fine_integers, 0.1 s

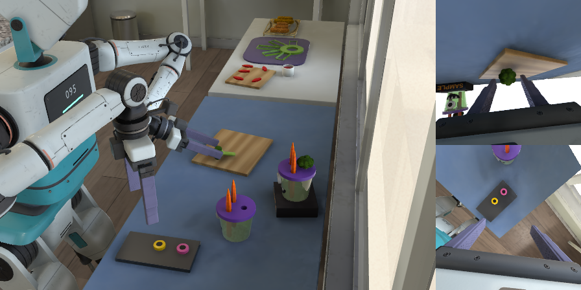R 407 -209 219, 1 -1 -100, 63 -78 1, 116. L 431 288 48, 79 35 -49, -41 91 0, 62. Base. Camera 779 -937 841, -23 82 -52, 97 25 -3
40702,-20909,21911,29529,10468,50,11617,43123,28797,4829,-4379,20521,2529,6206,0,0,0

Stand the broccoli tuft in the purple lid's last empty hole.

40694,-20898,21895,29529,10467,46,11617,43129,28798,3539,-4393,20618,2530,6206,-5,0,0
